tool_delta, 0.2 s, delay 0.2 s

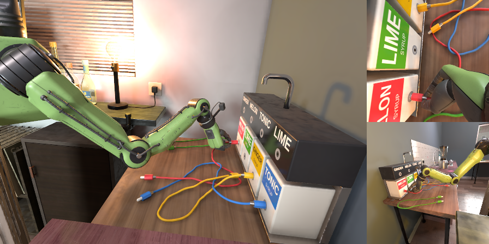R 212 347 728, 70 42 57, -2 82 -57, 0, tips 15 35 124, 16 57 126, 7 44 74, -10 40 66. Base. Camera 393, 2 34 94, 100 -5 0

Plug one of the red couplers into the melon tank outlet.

R504495503494499505499t501516494i503480492m500500498r500500498 B500500500
